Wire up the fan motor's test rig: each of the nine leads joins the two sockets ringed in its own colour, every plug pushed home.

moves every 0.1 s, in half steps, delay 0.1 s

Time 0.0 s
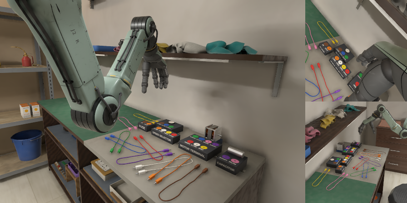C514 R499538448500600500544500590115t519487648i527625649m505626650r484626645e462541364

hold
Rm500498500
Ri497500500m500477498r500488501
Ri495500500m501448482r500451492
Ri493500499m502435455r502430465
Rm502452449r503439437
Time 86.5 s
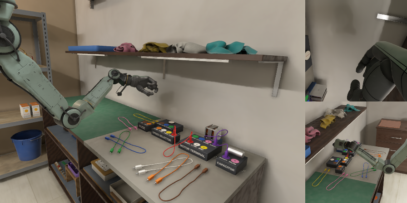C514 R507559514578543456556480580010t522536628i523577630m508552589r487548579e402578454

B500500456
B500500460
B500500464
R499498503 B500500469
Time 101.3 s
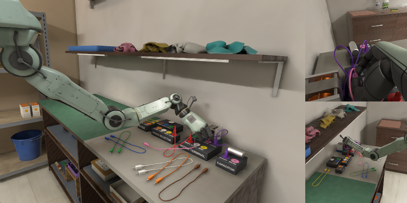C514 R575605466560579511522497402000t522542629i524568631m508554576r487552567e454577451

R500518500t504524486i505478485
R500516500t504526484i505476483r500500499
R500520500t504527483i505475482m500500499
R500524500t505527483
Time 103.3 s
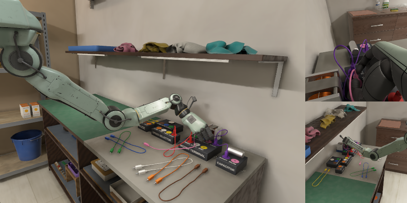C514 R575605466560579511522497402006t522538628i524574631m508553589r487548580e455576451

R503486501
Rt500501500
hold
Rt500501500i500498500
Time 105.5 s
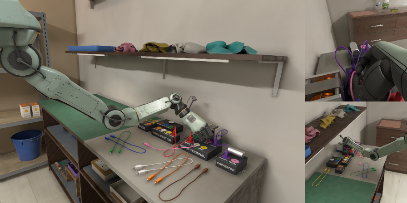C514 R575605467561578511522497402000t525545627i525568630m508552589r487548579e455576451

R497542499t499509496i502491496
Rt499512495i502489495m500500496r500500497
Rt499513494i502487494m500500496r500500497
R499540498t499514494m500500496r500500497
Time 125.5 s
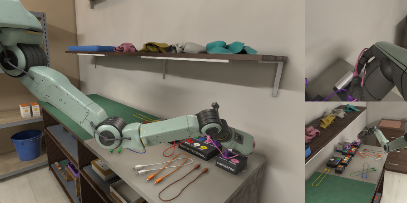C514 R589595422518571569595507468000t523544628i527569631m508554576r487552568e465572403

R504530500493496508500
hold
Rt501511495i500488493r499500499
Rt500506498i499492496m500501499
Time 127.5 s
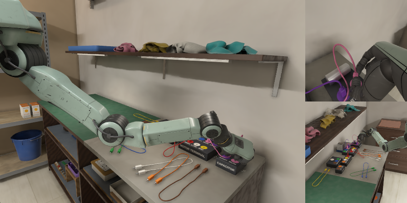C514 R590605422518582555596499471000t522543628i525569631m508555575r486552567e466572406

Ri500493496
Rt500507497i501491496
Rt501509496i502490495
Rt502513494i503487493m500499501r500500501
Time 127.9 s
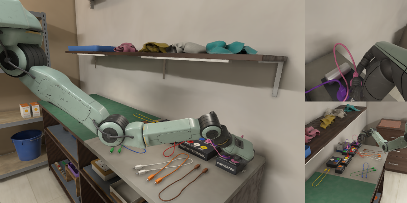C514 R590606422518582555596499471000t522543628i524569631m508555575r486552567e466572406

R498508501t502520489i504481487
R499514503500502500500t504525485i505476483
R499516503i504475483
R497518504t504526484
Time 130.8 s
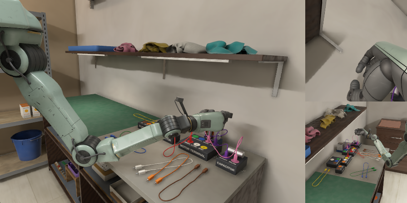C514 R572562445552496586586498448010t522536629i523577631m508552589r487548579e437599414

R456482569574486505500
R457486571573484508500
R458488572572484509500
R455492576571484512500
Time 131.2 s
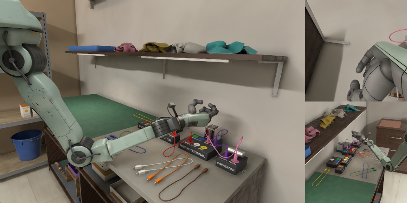C514 R562556460544451575590527465010t522536629i523577631m508552589r487549580e429603420

R460494567559486511500
R471496546535490507500
R481498530520494504500
R483498524517496503500
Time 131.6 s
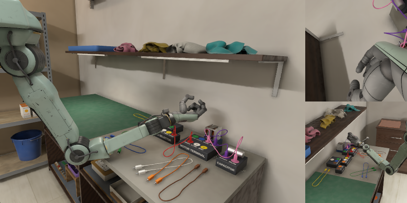C514 R555554471543429556589543486010t522536629i523577631m508552589r487549580e423606426

R484498526517496503500
R483496529515496504500
R482498527515496504500
R484498526517496503500
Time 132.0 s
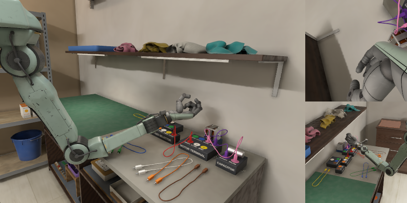C514 R551554477543423548589546494010t522536629i523577631m508552589r487549580e420606428

R480498532521494505500
R468502556534490510500
R455506576547488513500
R451508581555486515500
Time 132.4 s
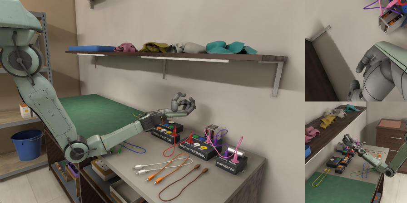C514 R546554486545417532586550510010t522536629i523577631m508552589r487549580e418607431

R452508578559482520500
R456510573563480522500
R458512568564480524500
R457512566562480525500
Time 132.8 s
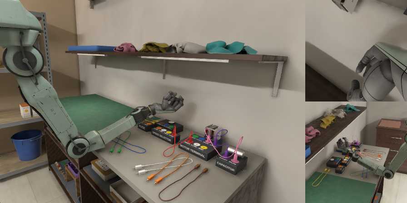C514 R536556502556417500574550545010t522536629i523577631m508552589r487549580e414606439

R459512565563480527500
R459514565562482529500
R458518564561484532500
R458520564560484535500
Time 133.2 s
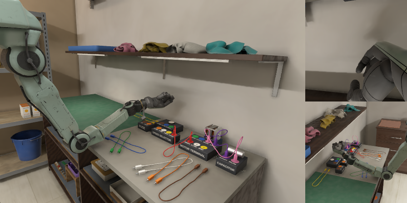C514 R527560515574439473556534576010t522536629i523577631m508552589r487549580e412605447

R458522564558486536500
R460526563557488538500
R460530563556490541500
R460538563554494545500
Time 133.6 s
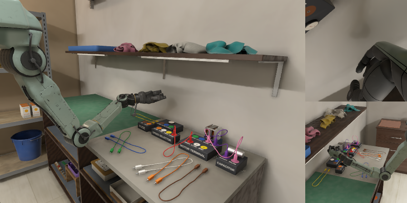C514 R518568529590478462541509591010t522536629i523577631m508552589r487549580e410602455

R460546563553498547500
R463560561548502552500
R467576559542504557500
R471588555534510559500
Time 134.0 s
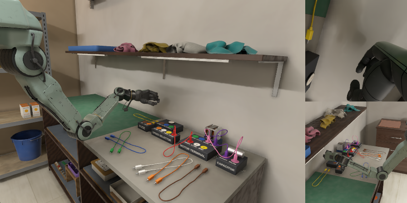C514 R510582543589528463541489590010t522536629i523577631m508552589r487549580e410598464

R479600544524516557500
R488600530512516550500
R496588518502512539500
R499558507499508525500
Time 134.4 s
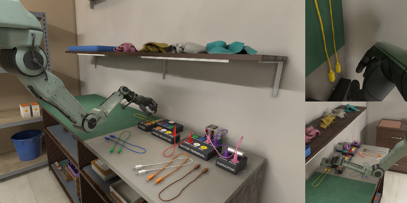C514 R505606551565564460555495583010t522536629i523577631m508552589r487549580e414591473

R500524500
hold
R500498500
hold
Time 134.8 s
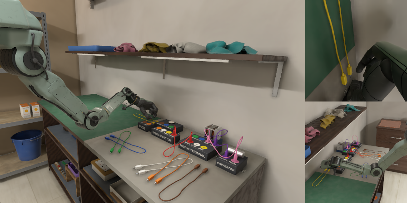C514 R504611552559569458557500582010t522536629i523577631m508552589r487549580e416588475

R499512498
R493532495500498500500
R493540495500496500500
R496532497
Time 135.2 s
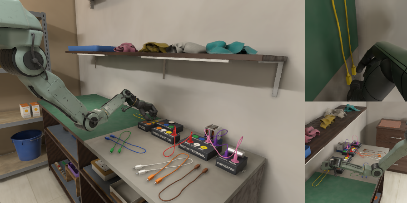C514 R503616551560569459557500582010t522536629i523577631m508552589r487549580e415590474

R506520495
R515510490
R515502490
R506502495t500503499i500497499m500500499r500500499
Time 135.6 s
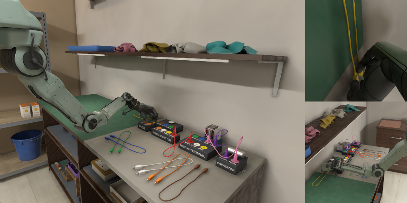C514 R505619550560569460556500583010t522536629i523577631m508552589r487549580e415591472

R502504499t501506498i501494498m500500496r500500496
Rt501509496i502491496
Rt501509496i502492496m500500496r500500496
Rt501505498i501495498m500500496r500500497
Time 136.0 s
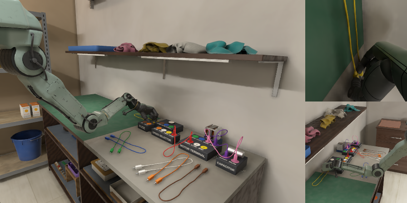C514 R506620549560569460556500583001t523542626i525571628m508552586r487549576e415591472

Rt500501500i500500501m500500496r500500497
Rt500500501m500500496r500500497
Rt500501500i500499501m500500496r500501497
Rt500502500i500498501m500500496r500501497
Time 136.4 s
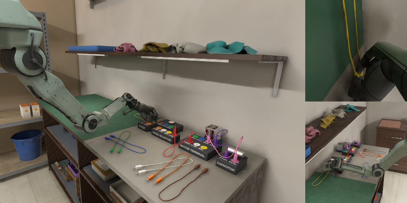C514 R506620549560569460556500583000t523542627i525571628m508553581r487549572e415591472

Rm500500497r500501497
R503478496502504499500t500505499i500496499m500501498
R504444491509512500500t501507498i501494498m500501498r500501498
R511414481524526499500t501505498i501495498m500501498
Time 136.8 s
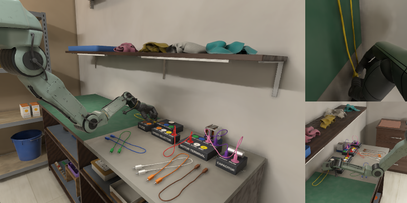C514 R506616549559569459558498582000t522543628i524570629m508553577r487550569e416591472

R514406466539542498500r499502499
R519412457547552499500t501506497i501494497
R521424452548554498500t501508496i501493496
R521436449548554498500t501509496i501492496
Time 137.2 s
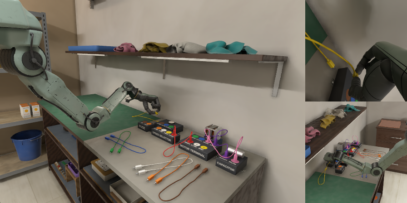C514 R509597541547581465580477555000t523543628i525570629m508554575r486552568e418589473

R521446445548556498500t501510495i501490495
R522454442548556498500t502512494i502489494
R522462442548554498500
R523468439548554498500t502514494i503487494
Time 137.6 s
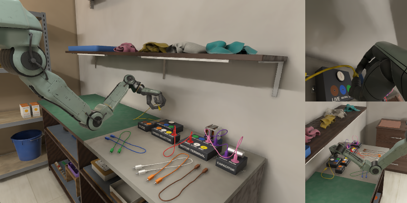C514 R513586530537591481593463506000t522543628i524570629m508554575r486552568e421588473

R522472437548556498500
R523478435547556499500
R525484434547554499500
R524492432548554498500
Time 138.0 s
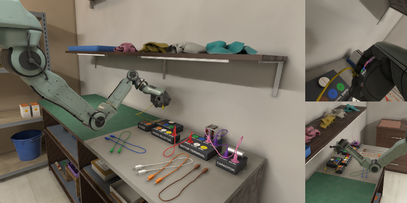C514 R518581517534594502584470456000t522544628i527569630m508554575r486552568e426587471

R522500428548556498500
R522514428548554498500
R523528430548554498500
R521548436547554499500
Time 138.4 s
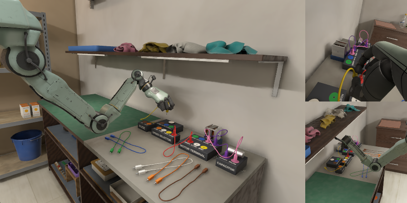C514 R523582502541589522557494418000t522544628i527569630m508554575r486552568e431588465

R517570445547554499500
R512580461542546499500
R506580477530532498500
R501558488516520501500
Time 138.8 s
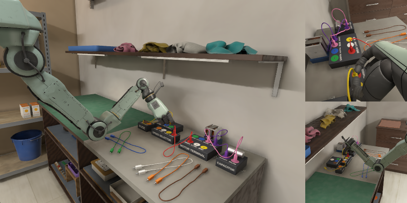C514 R527597492552579533524524406000t522544628i527569630m508554575r486552568e431593456

R498524496505508502500
hold
R500500500t503509496i499491495r500500499
Rt502505498i498494497
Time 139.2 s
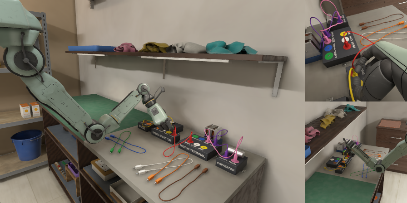C514 R527603491554577533518528406000t522544628i527569630m508554575r486552568e429595453

R499500503496500496500
R496498506487500491500
R493500508479500486500t502506497i501495497
R493502508476500483500
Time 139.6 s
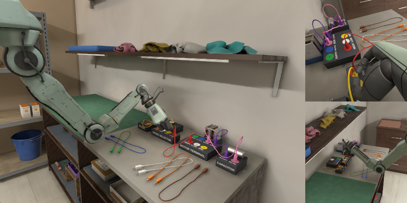C514 R527602491557577528519521404000t523543629i524569630m508554575r486552567e428595454

R491502509478500482500i501494497
R493502508479500486500t501508496i501493496
R496504504486500489500t501507497i501494497
R498504501t501506497i501495497
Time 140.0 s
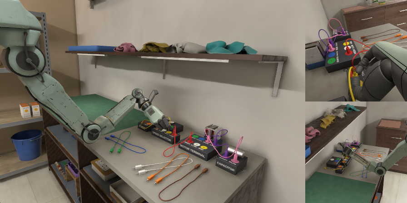C514 R526603492566573516521502402000t523543629i524570630m508554575r486552567e423597456

R499506498
R500508500
R500510500
R500510500
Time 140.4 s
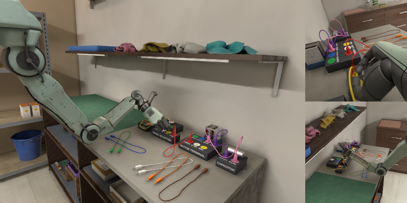C514 R526604492567573515521501402000t523543628i524570630m508554575r486552567e422597456

hold
R500504500
Rt501507497i501493497
Rt501508496i502491496r500500501
Rt501510495i502490495
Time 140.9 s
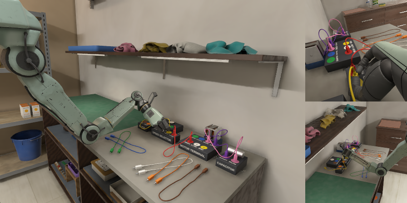C514 R526605492567572515521501402000t523544628i524570630m508554575r486552567e422598455

Rt501512494i502488494
R501504502498500501500t502519489i503482489m500500501
R501510502497500499500t503524485i505477485
R501514502t503525485
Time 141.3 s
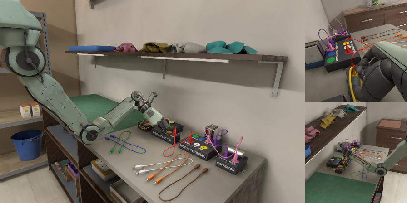C514 R526605492567573515521500402000t523544628i525570630m508554575r486552568e422598456

R500514500i504476484
R502512499t504525484
R502516499
R502520499
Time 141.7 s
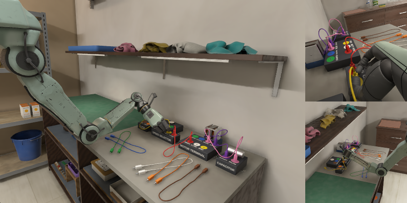C514 R526607492568572515521500402000t523544628i525570630m508554576r486552568e421598455

R503520501
R503520501
hold
hold
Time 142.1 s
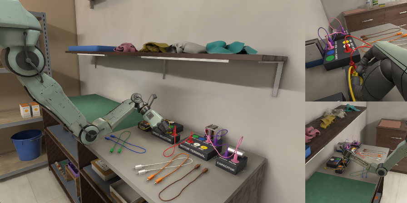C514 R525608492568572514521500402000t524544628i525570630m508554576r486552568e421598455

R501506502t502524485i504478486m500500499
R501500502t501520488i503481489r500500499
Rt501516491i503484492m500501498
R499496503t500511495i501489495m500501499
R486478516506496495500t501504498i500496498m500500501
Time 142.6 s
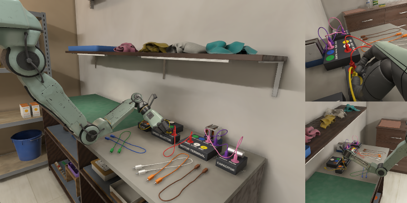C514 R525608492567572514521500402000t523544628i525570630m508554575r486552567e421598455

R474462538509488491500t501500500i501500499m500499501r500500501
R474458560496468497500t501497500i501499498
R483470578479450506500
R492482582467440510500t500496501i502485494m500500501r500500501
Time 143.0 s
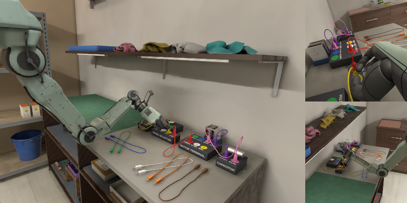C514 R522602497567571522531500405006t524545628i522587636m508554576r486552567e419600455

R497490584460436509500t499502500i501492499m500499514r501496512
R500492580458436505500t499504499i501491498m500499512r501497510
R504490588457432504500t500505498i503483498m500500508r500498507
R513488592454428503500t500504499m499500500r500501500
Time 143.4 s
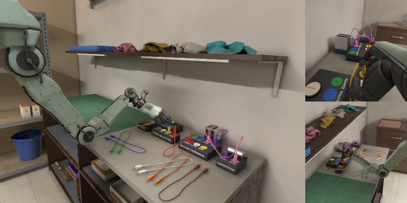C514 R519602507550583522565480426019t523544628i518612637m508552586r487548576e417600456

R511502571447432502500i502486498m500500498r500500498
R505502542450438498500t500502500m500500498r500500498
R503496532453442496500t499484502i500503495m500500503r500499503
R501500538453444495500t499486502i500501496m500500504
